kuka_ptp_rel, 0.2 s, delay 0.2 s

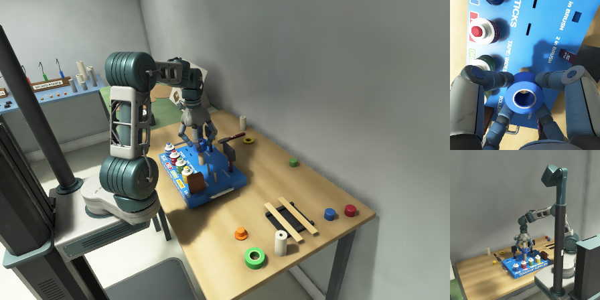R joints 61 -101 16 101 0 62 70, 429 100 143, 0 0 -100, 87 -50 0, 49, tips 0 -35 156, 34 0 156, 0 33 156, -34 0 156. Torso joints 573. Base. Camera 132 -776 676, 35 77 -53, 88 -46 -8

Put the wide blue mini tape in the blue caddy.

PTP_REL {A1 0.21, A2 -0.20, A3 2.12, A4 1.82, A5 -0.03, A6 -3.93, A7 0.02}
GRIP(34.2)
